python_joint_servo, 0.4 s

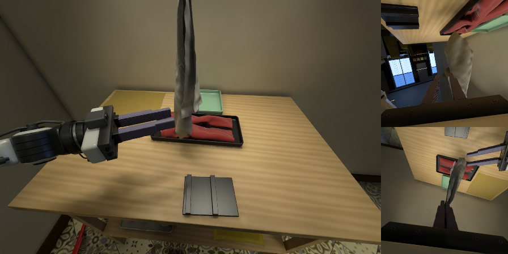R joints 152 -5 -99 67 108 -96 63, 460 42 455, 68 -15 -72, 1 98 -19, 2. L joints 69 82 -85 133 21 16 55, 416 89 217, 42 -91 0, 91 42 0, 30. Torso joints 315. Base. Head 6 43. Camera 152 8 439, 73 7 -68, 10 -100 0
right.servo_j([2.655, -0.084, -1.724, 1.166, 1.892, -1.679, 1.093])
right.gripper.move(0.002)
left.servo_j([1.212, 1.423, -1.482, 2.315, 0.370, 0.285, 0.963])
left.gripper.move(0.030)
torso.move(0.315)
base.move(0.000, 0.000, 0.000)
head.move(0.099, 0.751)

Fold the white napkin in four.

right.servo_j([2.655, -0.084, -1.724, 1.167, 1.892, -1.679, 1.094])
right.gripper.move(0.000)
left.servo_j([1.212, 1.310, -1.467, 2.305, 0.499, 0.178, 0.832])
